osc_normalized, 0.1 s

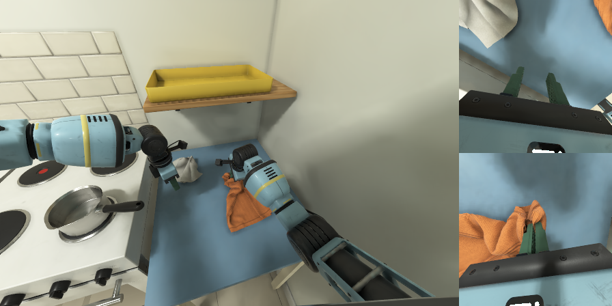R 641 -41 854, 37 19 -91, 89 21 41, 3. L 537 189 941, 8 -5 -100, -84 -54 -4, 43. Base. Head -3 40. Camera 154 -4 1401, 76 -4 -64, -5 -100 0

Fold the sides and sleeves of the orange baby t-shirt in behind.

[0.001, 0.000, -0.011, 0.000, 0.000, 0.000, 0.98, 0.000, 0.000, 0.000, 0.000, 0.000, 0.000, 0.21, 0.000, 0.000, 0.000, 0.000, 0.000]
